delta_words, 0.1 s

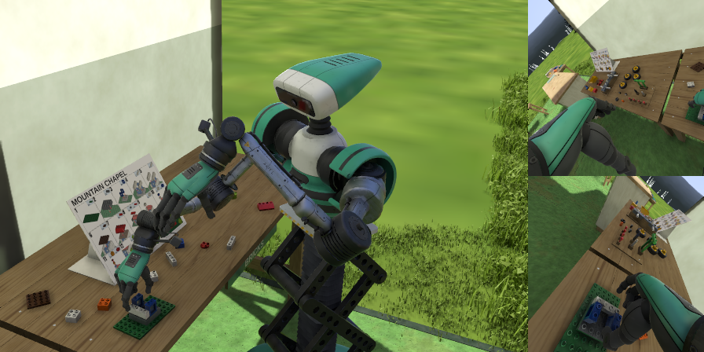R -326 941 1152, 5 100 2, -50 4 -87, 45, tips 15 7 120, 15 89 122, 6 43 73, -10 40 64, -21 38 57. L -151 559 945, 0 100 0, 86 0 50, 96, tips 15 12 123, 21 -106 124, 4 -106 125, -13 -107 122, -28 -104 102. Base. Camera 1798, 1 43 90, 100 -3 0

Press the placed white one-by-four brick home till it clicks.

R right 4 away 6 tipaway 1 tipright 2 open 4t501497503i500501502m500500501r500500501l500500501 L right 0 B500500500
